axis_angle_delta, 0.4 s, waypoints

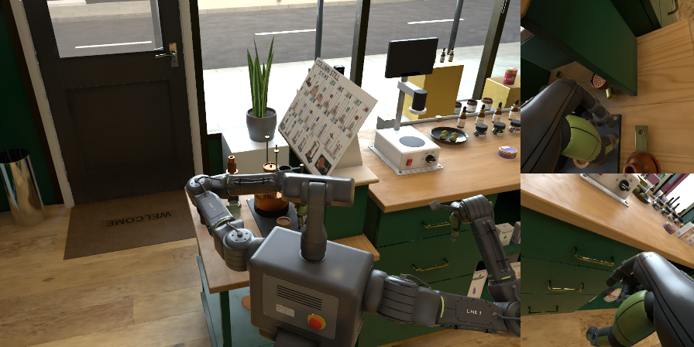R 478 -312 185, 17 3 -98, 97 18 17, 40, tips 15 9 124, 15 85 125, 6 43 74, -10 40 66, -22 40 60. L 399 162 117, -4 8 -100, -94 32 7, 0, tips 14 -36 123, 17 -58 126, 6 -43 72, -10 -40 63, -22 -39 57. Base. Camera -838 -277 1074, 78 38 -50, 44 -90 -1

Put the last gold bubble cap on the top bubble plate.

right position: 0.0 0.0 0.0; gripper: 4.1; thumb: 0.0 -0.1 0.0; index: 0.0 0.0 0.0; middle: 0.0 0.0 0.0; ring: 0.0 0.0 0.0; little: 0.0 0.0 0.0
left position: 2.6 -0.5 -1.5; rotation: -0.28 -0.32 0.91 16.4; gripper: 1.7; thumb: 0.0 1.4 0.1; index: -0.2 -1.4 0.0; middle: 0.0 -0.1 0.2; ring: 0.0 0.0 0.2; little: 0.1 0.0 0.2
